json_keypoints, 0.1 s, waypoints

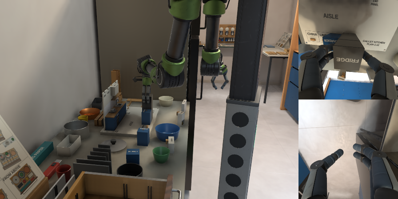R 92 -621 150, 0 0 -100, 96 29 0, 23, tips 0 -21 146, 12 20 147, -12 20 147. L 431 -202 148, 0 2 -100, 26 -97 -2, 59, tips 0 38 145, 12 -39 147, -12 -39 146. Base. Camera -190 1126 640, 39 -86 -32, -91 -42 0
{"right": {"points": [92.9, -621.0, 270.4, 71.7, -627.5, 150.5, 113.2, -614.7, 150.4], "thumb": [0.0, -20.6, 145.6], "index": [11.5, 20.0, 146.7], "middle": [-11.5, 19.8, 146.7]}, "left": {"points": [430.6, -204.4, 268.2, 441.1, -240.1, 147.5, 420.4, -163.7, 149.1], "thumb": [0.0, 37.8, 145.0], "index": [11.5, -38.6, 146.8], "middle": [-11.5, -38.5, 146.5]}, "base": [0.0, 0.0, 0.000]}

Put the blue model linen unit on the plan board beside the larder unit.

{"right": {"points": [108.5, -608.7, 270.5, 87.5, -614.7, 150.5, 129.4, -601.8, 150.5], "thumb": [0.0, -20.9, 145.6], "index": [11.5, 20.3, 146.8], "middle": [-11.5, 20.0, 146.9]}, "left": {"points": [429.8, -202.7, 282.5, 441.0, -242.8, 162.2, 418.8, -160.9, 162.7], "thumb": [0.0, 41.4, 145.0], "index": [11.5, -40.6, 146.8], "middle": [-11.5, -40.6, 146.4]}, "base": [0.0, 0.4, 0.000]}
